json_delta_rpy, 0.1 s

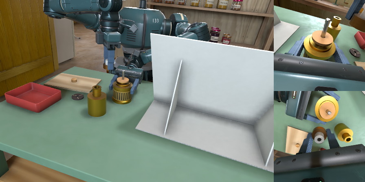R 494 -183 137, 0 -1 -100, 96 28 0, 40. L 522 -132 53, 90 -36 -24, -37 -93 0, 74. Base. Camera 1154 -183 364, -88 15 -45, 13 99 9

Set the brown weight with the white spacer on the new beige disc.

{"right": {"position": {"x": 6.1, "y": 15.5, "z": 4.6}, "grip": 0.32}, "left": {"grip": 0.57}}
